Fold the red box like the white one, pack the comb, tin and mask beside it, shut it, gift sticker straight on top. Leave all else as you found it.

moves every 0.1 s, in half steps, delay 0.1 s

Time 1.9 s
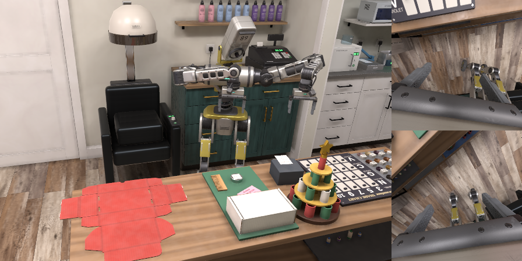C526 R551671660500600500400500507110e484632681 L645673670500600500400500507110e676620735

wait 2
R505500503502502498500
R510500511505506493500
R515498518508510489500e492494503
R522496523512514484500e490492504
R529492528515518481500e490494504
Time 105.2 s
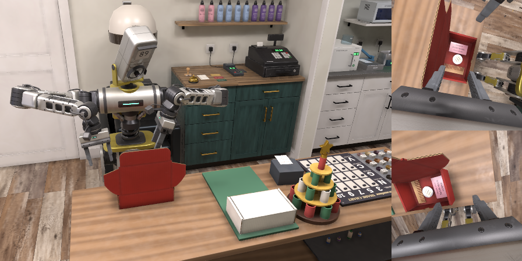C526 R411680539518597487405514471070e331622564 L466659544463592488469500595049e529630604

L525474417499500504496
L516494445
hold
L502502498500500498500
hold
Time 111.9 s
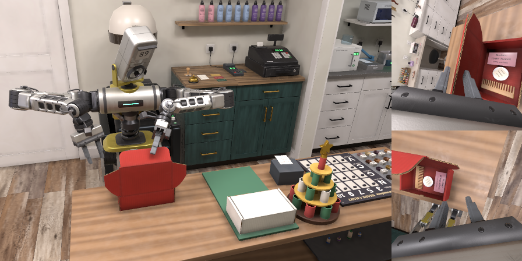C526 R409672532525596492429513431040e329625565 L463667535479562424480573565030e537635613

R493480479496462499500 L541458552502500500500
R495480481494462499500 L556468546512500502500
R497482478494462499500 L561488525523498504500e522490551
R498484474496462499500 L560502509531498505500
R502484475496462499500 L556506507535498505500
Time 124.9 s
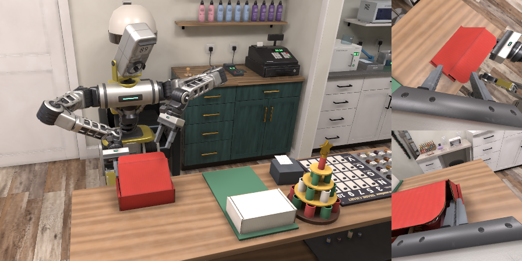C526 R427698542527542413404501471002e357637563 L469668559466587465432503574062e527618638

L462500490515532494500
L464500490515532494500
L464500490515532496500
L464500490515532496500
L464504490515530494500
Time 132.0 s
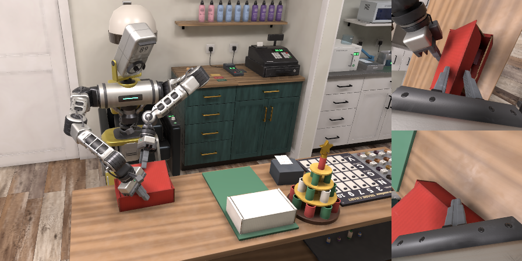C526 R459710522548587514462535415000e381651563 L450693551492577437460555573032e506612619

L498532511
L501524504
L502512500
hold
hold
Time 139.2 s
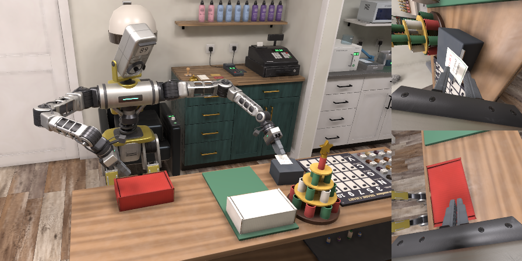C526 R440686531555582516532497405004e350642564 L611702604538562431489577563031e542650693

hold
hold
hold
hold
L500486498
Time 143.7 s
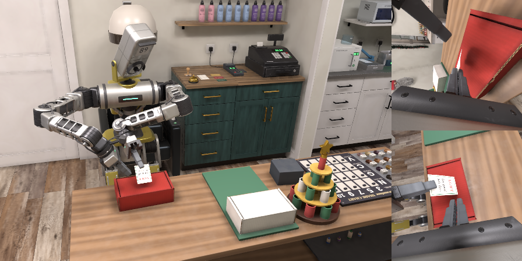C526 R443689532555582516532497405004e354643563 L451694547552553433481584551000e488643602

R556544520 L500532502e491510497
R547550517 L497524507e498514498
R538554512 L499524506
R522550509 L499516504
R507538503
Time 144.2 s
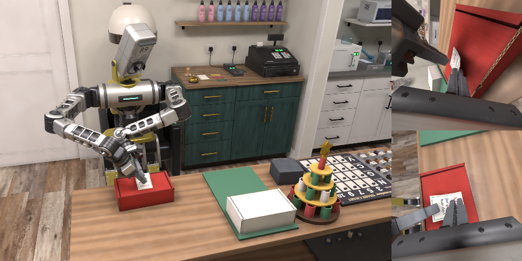C526 R456700536555582516532497405004e362648562 L451702547552553433481584551000e487646601

R500520500
L498500500500500500510
L498500500500500500509
hold
hold
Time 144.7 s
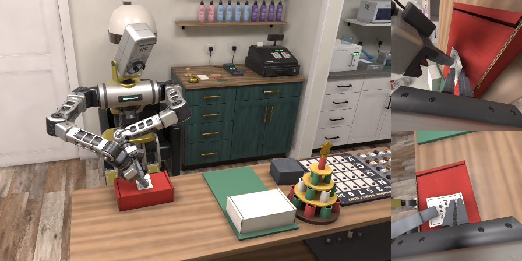C526 R457704537556581516532497405004e363650562 L451702548552552432481584551008e487647601

hold
hold
L500500500
L495494509
L486486516
L483482521
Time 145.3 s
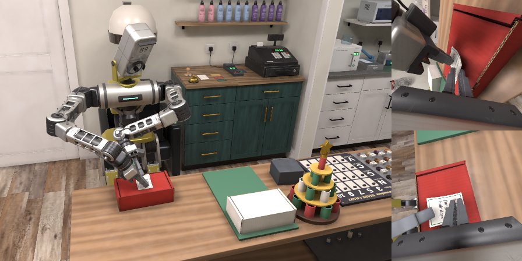C526 R457704537556581516532497405004e363650562 L450701549552552432481584551008e487647601

R500510500 L489482522
R498496502 L522474523
R497482507 L560466523502500500500
R492482524e480478501 L578462522504500501500e580460530
R486496539 L578462522509500503540
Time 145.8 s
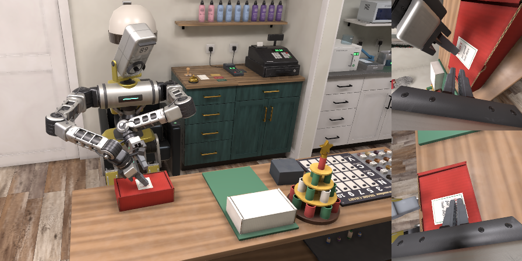C526 R456702538555582516532497405004e362649562 L456694555552553433481584552008e492643603

R489518530 L578464520513500504540
R496530511 L580466518517500505540
R500522500 L580466518519500507521
R498512500 L580466518519498507500
R498496502 L580468518519498507500
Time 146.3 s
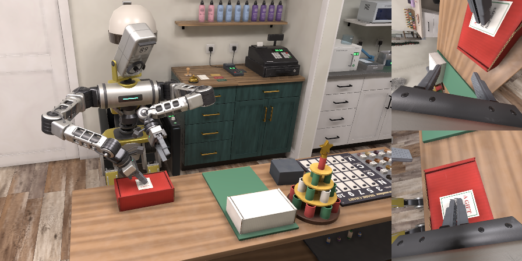C526 R455704543556581516532496405004e358649562 L479683562548566442477573564070e519633620

R497482507 L574468517517500505500e555480564
R492480526 L544480511511500502500e531484540
R486496541 L515492504
R488520528
R495530509e496506501 L500502498500500500500
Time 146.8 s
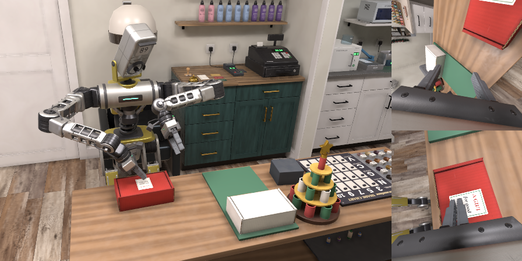C526 R452703549555582516532497405004e354647563 L489678564546572448475567570070e526630628

R500522500
R500512500
R500496500
R498472498500500502540
R485436492500500500540
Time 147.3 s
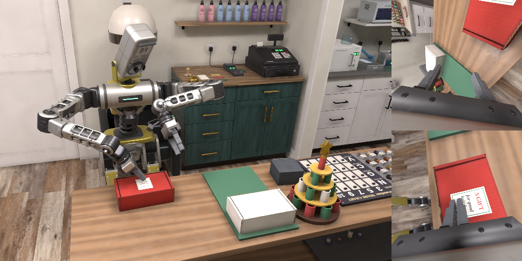C526 R452704549555582516532497405006e354647563 L489679564546572448475567570070e526630628

R463414486500500500540e467462509 L500498502
R446416476500500500526e457464513
R435426472e452472516 L500500500
R426434469
R428440469
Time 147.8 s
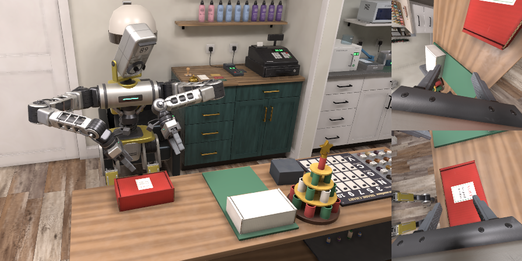C526 R439683544555582516532497405070e345639565 L489678564546572448475567570070e526630629

R456466481
R487490492
R500502500
hold
hold
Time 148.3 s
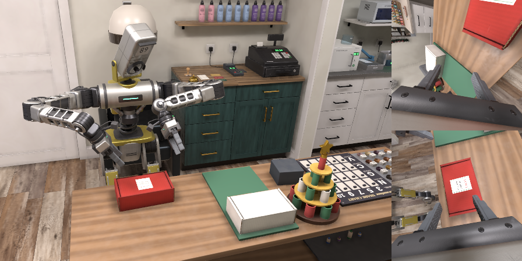C526 R431677540555582516532497405070e339637568 L489678564546572448475567570070e526630629

hold
hold
R500500500
hold
hold
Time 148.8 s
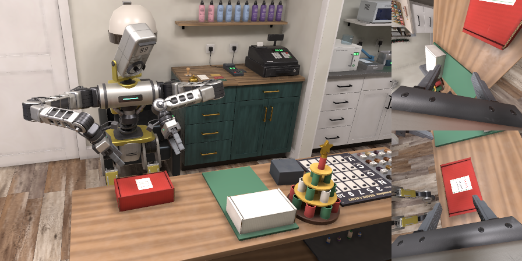C526 R431677540555582516532497405070e339637568 L489678564546572448475567570070e526630628

hold
hold
hold
hold
hold
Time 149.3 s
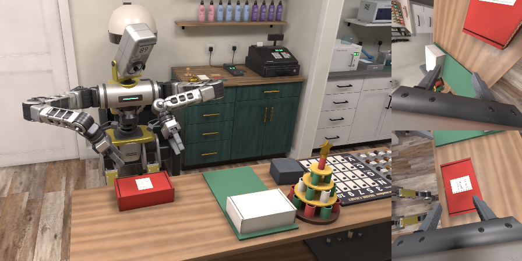C526 R431677540555582516532497405070e339637568 L489678564546572448475567570070e526630628

done
